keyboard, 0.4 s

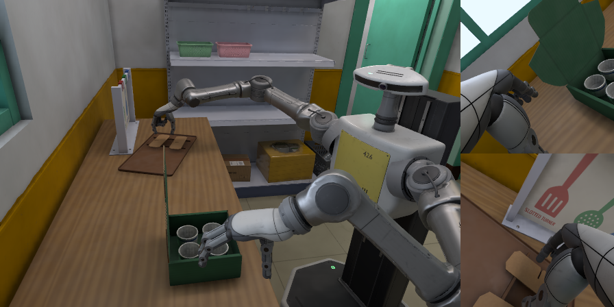R -293 544 1371, 0 100 -2, -100 0 7, 39, tips 12 13 134, 17 89 135, 7 47 80, -11 44 71. L 30 441 454, -21 98 2, 97 21 -12, 104, tips 9 10 133, 25 -112 135, 6 -113 135, -11 -113 131. Base. Camera 619, 2 43 90, 100 -4 0

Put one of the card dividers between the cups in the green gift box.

R> a23 f12 w58 i1 e5
